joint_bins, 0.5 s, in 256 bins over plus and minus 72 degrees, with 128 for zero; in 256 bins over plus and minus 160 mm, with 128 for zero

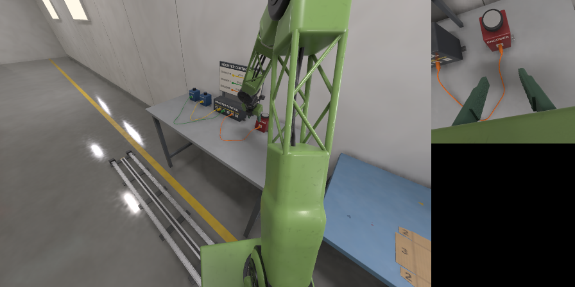R joints 6 25 117 -56 25 92, 787 -160 165, 32 -39 -86, -76 -65 1, 60. Torso joints 575. Base. Head -7 41. Camera 23 185 654, 75 -9 -66, -12 -99 0

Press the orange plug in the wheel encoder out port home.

done
